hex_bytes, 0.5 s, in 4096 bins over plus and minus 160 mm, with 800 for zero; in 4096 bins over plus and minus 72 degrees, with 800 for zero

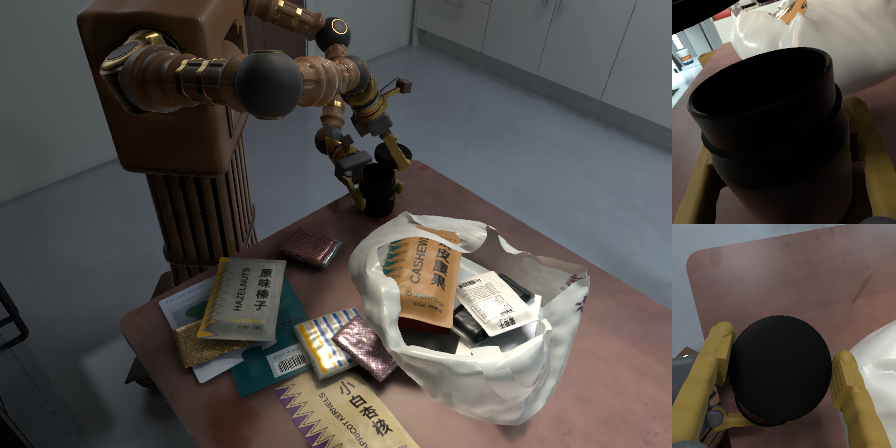R 125 636 943, 47 87 11, 22 0 -97, 78. L 96 742 926, 54 14 -83, -84 0 -55, 89. Camera 787, 0 67 74, 100 0 0

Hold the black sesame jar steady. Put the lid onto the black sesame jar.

6EE80C89F8017E380151A800800800800800800342
